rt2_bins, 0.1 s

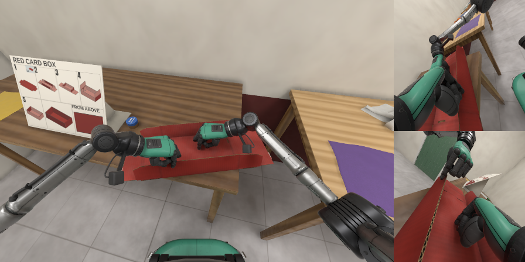R 478 -12 814, 2 39 -92, 5 92 39, 0, tips 21 44 80, 17 47 124, 6 43 75, -10 40 66, -23 39 60. L 372 82 863, 4 -17 -99, -29 94 -17, 0, tips 21 -44 80, 17 -47 124, 6 -43 74, -10 -40 66, -22 -39 60. Base. Head 0 42. Camera 129 0 1307, 66 0 -75, 0 -100 0

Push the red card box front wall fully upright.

0 128 128 128 128 128 128 255 128 128 128 128 128 128 128 128 128 128 128 128 128 128 128 132 128 126 128 128 128 255 128 128 128 128 128 128 128 128 128 128 128 128 128 128 128 128 128 128 128 128
